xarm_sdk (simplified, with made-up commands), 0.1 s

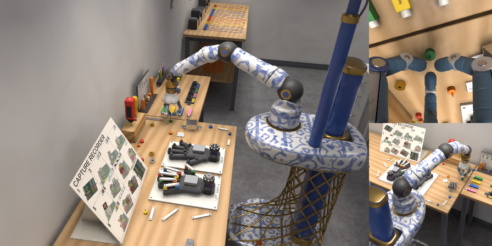R 637 -166 43, 0 1 -100, -70 71 0, 14, tips 0 -15 132, 13 8 132, -13 8 132. Base. Camera 295 1400 1013, 14 -83 -54, -98 -18 3
arm.set_servo_cartesian([636.7, -166.3, 42.9, 179.8, 0.3, -135.4])
arm.set_gripper_position(85)
arm.move_thumb(0.0, -15.3, 132.4)
arm.move_index(13.0, 7.6, 132.2)
arm.move_middle(-13.0, 7.5, 132.2)
base.move(0.0, 0.0, 0.0)

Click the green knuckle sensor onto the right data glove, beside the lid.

arm.set_servo_cartesian([638.0, -166.3, 33.2, 179.8, 0.3, -135.4])
arm.set_gripper_position(87)
arm.move_thumb(0.0, -15.4, 132.4)
arm.move_index(12.8, 7.0, 131.9)
arm.move_middle(-12.7, 7.3, 132.2)
